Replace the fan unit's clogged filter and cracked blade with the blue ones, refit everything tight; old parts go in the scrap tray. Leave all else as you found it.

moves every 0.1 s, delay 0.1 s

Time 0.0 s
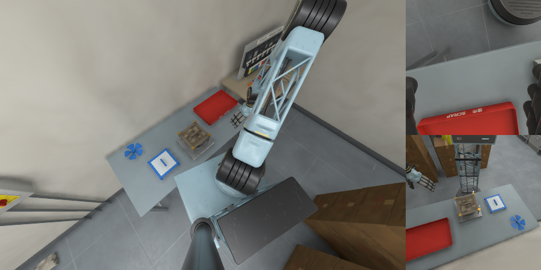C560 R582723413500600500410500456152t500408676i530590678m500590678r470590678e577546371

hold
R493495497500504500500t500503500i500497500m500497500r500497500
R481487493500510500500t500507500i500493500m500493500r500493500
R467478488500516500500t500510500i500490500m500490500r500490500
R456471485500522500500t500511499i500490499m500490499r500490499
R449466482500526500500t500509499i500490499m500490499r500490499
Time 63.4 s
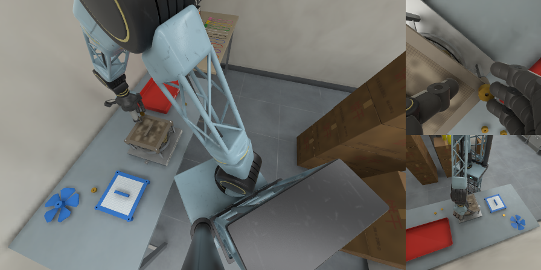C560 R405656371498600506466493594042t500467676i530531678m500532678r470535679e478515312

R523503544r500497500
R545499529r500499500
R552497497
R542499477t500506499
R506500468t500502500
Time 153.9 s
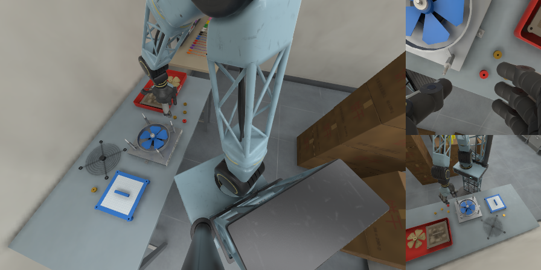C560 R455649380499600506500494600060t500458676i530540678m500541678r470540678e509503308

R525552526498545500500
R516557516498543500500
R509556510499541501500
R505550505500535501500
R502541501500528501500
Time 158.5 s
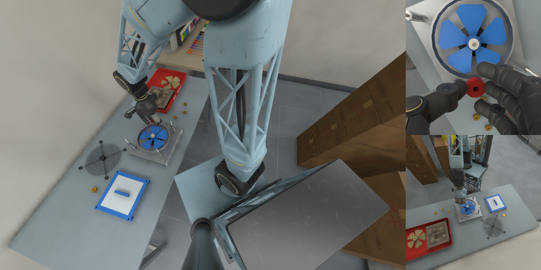C560 R431649356495600505420493559022t500480675i530513676m500525680r470513676e507503306

R490534488500478501500
R497531496499489501500t500509497
R499523499
R501512500
Rt500508497i500501500m500483494r500501500
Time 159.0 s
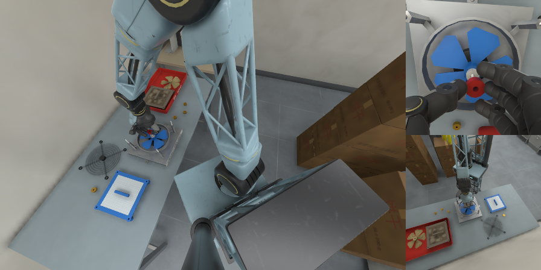C560 R425664349492600502405492530022t500479675i530513676m500525680r470513676e498507314

hold
hold
Rt500510497i500499500m500483494r500499500
R500501500501500501500t500512496m500482494
R500502500
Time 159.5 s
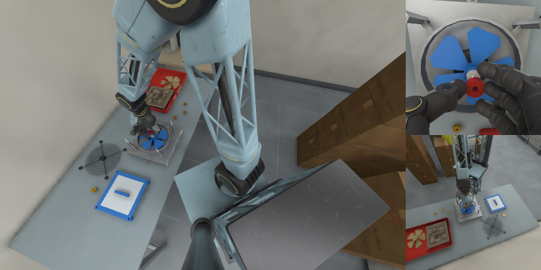C560 R425665349492600502405491530022t500479676i530513676m500524679r470514676e497508315

R501504500t500511496
R501505501500500501500t500510497m500485495
R500506500t500509497i500501500r500501500
R500505500t500508497
R500506500
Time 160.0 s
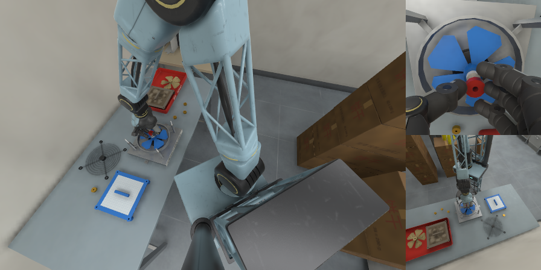C560 R425667350490599503405490530022t500479676i530512676m500525679r470513676e496508315

R501506500m500484494
R501506500t500509497m500483494
R500505500t500510497i500499500r500499500
R501504500t500511497m500482494
R500500500
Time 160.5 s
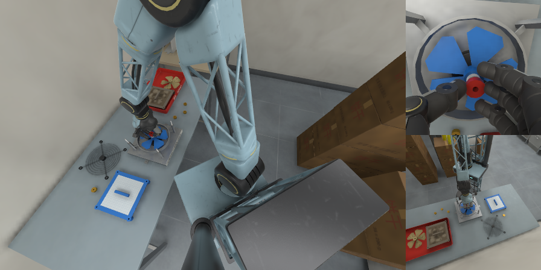C560 R425670350490599503405490530022t500479675i530513676m500525679r470513676e495509317

Rm500481494
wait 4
Rt500507497m500487496
Rt500502499m500496499
Rt500499500m500501500
Ri500501500r500501500
Rt500499500i500502500m500501500r500502500
R499500498t500499500
R494500482499500497500t500497500i500504500m500503500r500504500
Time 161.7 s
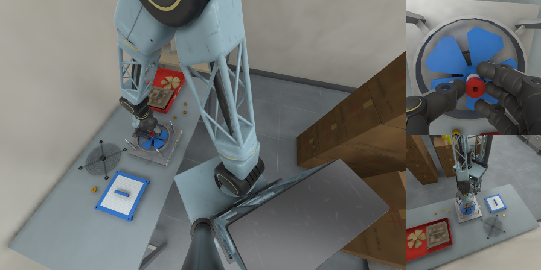C560 R425670349490599503405490530026t500478676i530513676m500527680r470513676e495509317

R490500467499500495500t500492500i500510501m500505499r500510501
R500500466499500496500t500490500i500514502m500508499r500514502
R516501477t500490500i500514502r500510500
R525500510t500494500i500510501m500503499r500507500
R523500538m500499500r500501499
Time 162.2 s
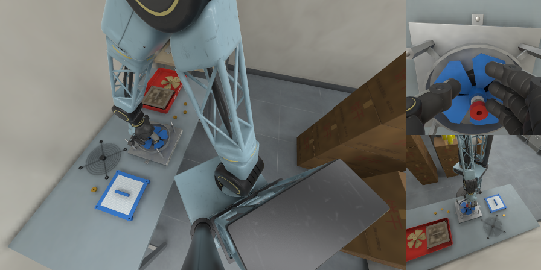C560 R425670339495600502405494530042t500469676i530526678m500534679r470534679e494508312

R521501554m500498500r500491498
R516500553m500494499r500489498
R492500532m500485498r500495500
R467500508m500494499
R459500475i500491499m500499500
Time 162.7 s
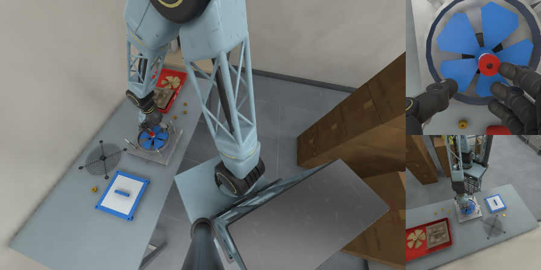C560 R430670358494600501405494530043t500466676i530538679m500533678r470533678e496510321

R474500455i500498500
R505499450
R525499459t500505499
R533500495i500501500
R526499531t500501500
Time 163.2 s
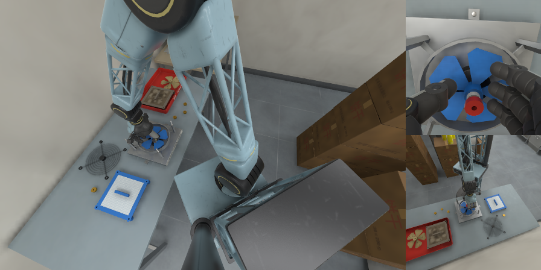C560 R425670340495600502405495530043t500465676i530531678m500531678r470534678e493509313

R522501553r500487498
R517500554r500486498
R493500534m500486498r500496499
R467501509i500489499m500494499
R459501476i500492499m500499500r500502501
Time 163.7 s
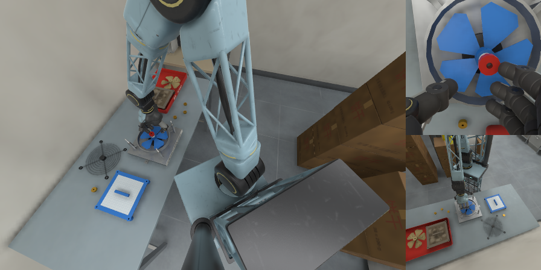C560 R430670358494600501405494530044t500466676i530538679m500533678r470530678e496510320

R474500455i500497500
R505499449i500500499r500501500
R525499459t500505499i500501500
R533500496
R527499532
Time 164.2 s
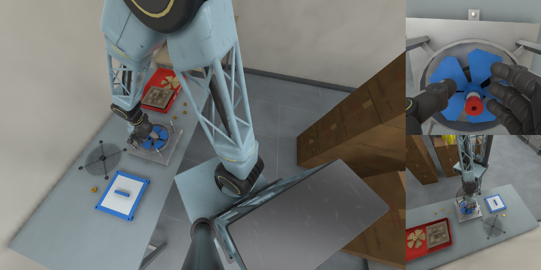C560 R425670340495600502405495530043t500465676i530532678m500532678r470533678e493509313

R522501553r500488498
R517501554r500487498
R493502534m500487498r500496500
R467503509i500491499m500494499r500500501
R458502476i500492499m500499500
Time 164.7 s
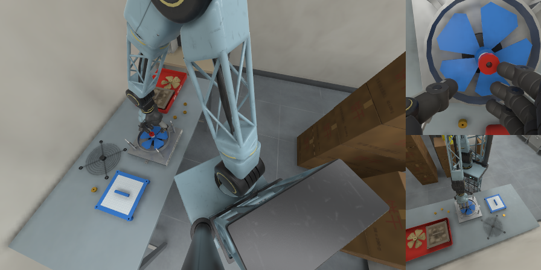C560 R430669358494600501405494530044t500466676i530538679m500533678r470530678e496510320

R474500455i500497500r500501500
R505498449t500501500i500499500
R526499459t500505499i500501500
R533500496500500500500
R526499532
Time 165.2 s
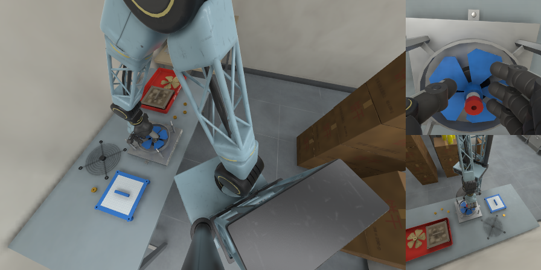C560 R425670340495600502405494530044t500465676i530531678m500532678r470533678e493509313

R522502554r500488498
R517502553r500487498
R493503534m500489499r500497500
R466504508i500493500m500495499
R458503476i500495499m500499499
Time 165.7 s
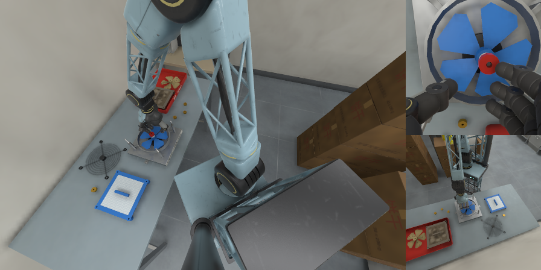C560 R430669358494600501405494530044t500466676i530536678m500533678r470530678e496510320

R475500455i500498500r500501500
R505498450t500502500m500501500
R525499460t500505499
R533500496t500502500
R527499532i500501500
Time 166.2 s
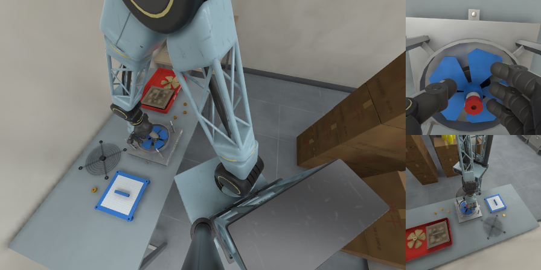C560 R425670340495600502405495530044t500465676i530532678m500532678r470533678e493509313

R522501554r500489498
R516501553r500487498
R492504533m500492500r500497500
R466504508i500494500
R458504476i500496500m500499500
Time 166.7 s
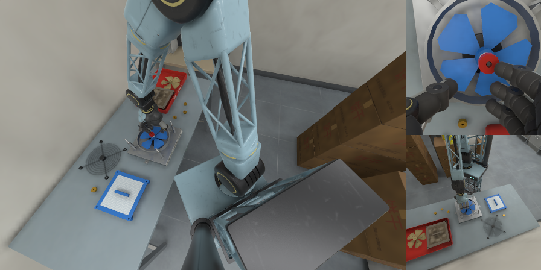C560 R430669357494600501405493530044t500466676i530535678m500533678r470530678e496510320

R474500455i500499500r500501500
R505498450
R525498461t500505499
R532499496
R526499532t500501500
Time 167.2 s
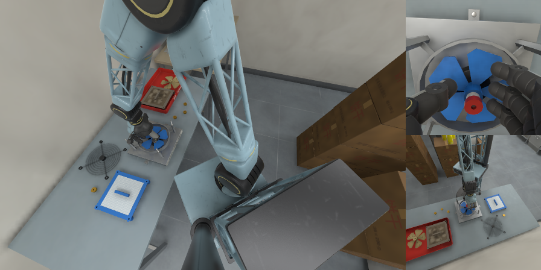C560 R425670340495600502405495530043t500465676i530532678m500532678r470533678e493509313

R522502553r500490498
R516502554r500490499
R493504533m500493500r500497500
R467504509i500494500m500497500r500501500
R459503476m500499500r500502500
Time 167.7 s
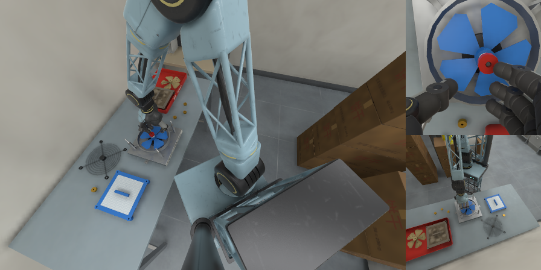C560 R430669358494600501405493530043t500466676i530534678m500533678r470530678e496510320

R474499459i500499500
R500498475
R515499500t500505499
R519501513
hold
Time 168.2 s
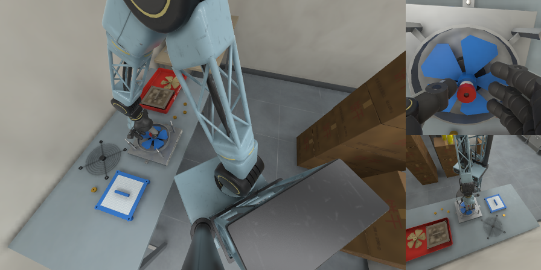C560 R423670349495600502405495530043t500465676i530532678m500532678r470532678e492510317

hold
hold
hold
hold
R501504499t500502500i500498500m500499500r500498500
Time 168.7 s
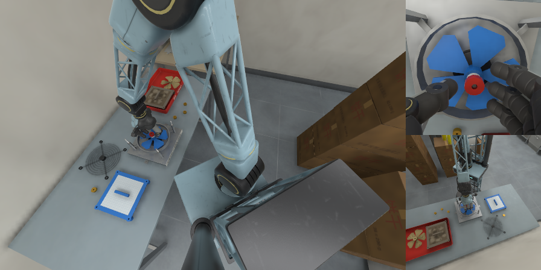C560 R425670350495600502405495530042t500466676i530532678m500532678r470532678e492510317

R503508499t500506500i500495500m500495500r500495500
R502507499t500509500i500491500m500492500r500491500
Rt500511500i500489500m500489500r500489500
R500500500500501500500t500511500i500490500m500501500r500489500
Rt500504498i500500499m500498499r500500499
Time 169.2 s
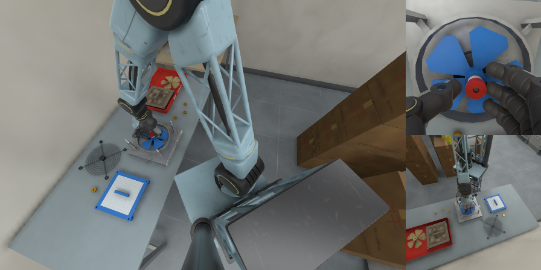C560 R425672350495600502405495530030t500473676i530524678m500527678r470525678e491511318

Rt500511495i500498498m500493497r500498498
R501500500500502500500t500518490i500494496m500486495r500495496
R501500500500509500500t500517492r500493497
R500499499500519500500t500520491i500490497m500482495r500490497
R499499499500531500500t500520491i500493498m500480494
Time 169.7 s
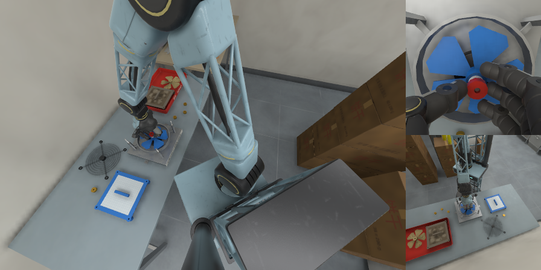C560 R426672350495600502407495536023t500481673i530516675m500527678r470517675e491511318

R498499499500541500500i500494499m500479494r500494499
R498499500500547500500t500519492m500477494
R497499500500548500500i500497500r500497500
R497499501500548500500m500476493
R497499501500548499500t500520491i500498500m500475492r500498500
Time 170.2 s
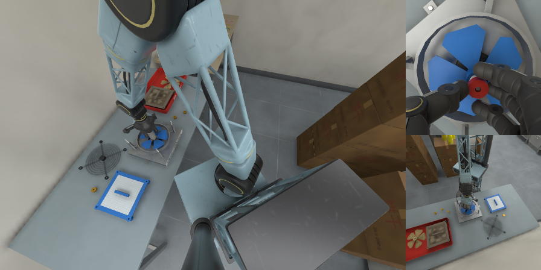C560 R425672349497600504450495587022t500483673i530508673m500528679r470509673e486510311

R498500502500540499500
R496500501501528500500
R495499502501520501500
R495499503501518501500t500520491
R500500500500499500500
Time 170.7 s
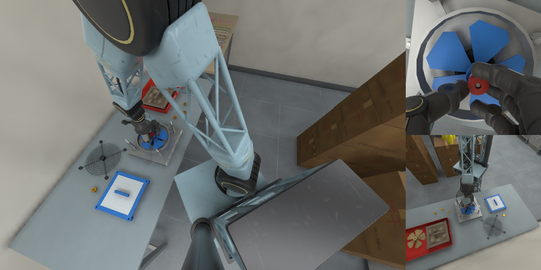C560 R426672348501600505508495600020t500483673i530505673m500526679r470507673e482511305

R500500501
hold
Rt500518492
hold
R500500500500500500500
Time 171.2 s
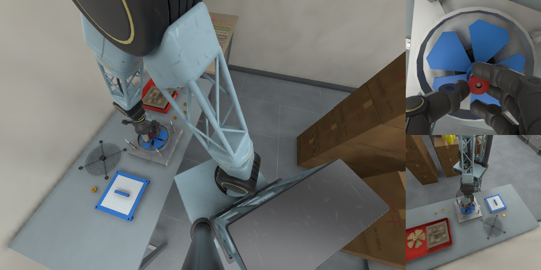C560 R426672348501600505506495600020t500484673i530506673m500527679r470507673e482511305

hold
Rt500517493i500499499r500501500
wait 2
R500500501t500508497i500499500m500487496
R499500501t500500499i500500501m500499500r500499500
Rt500499500i500501500m500501500r500500501
R499500501500501501500r500501500
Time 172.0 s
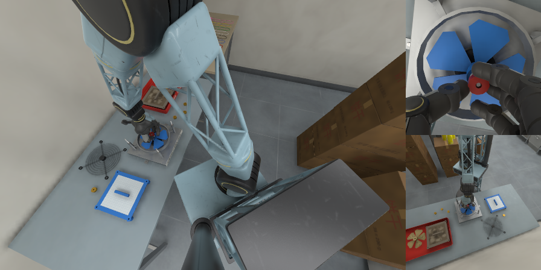C560 R426672348501600505506495600022t500483674i530506673m500528679r470507673e482511305

Rt500500499i500502500m500501500
Ri500503501r500502500
Rt500496499i500508501m500504499r500506500
Rt500489501i500520503m500506499r500515503
Rt500483502i500524504m500508499r500520504
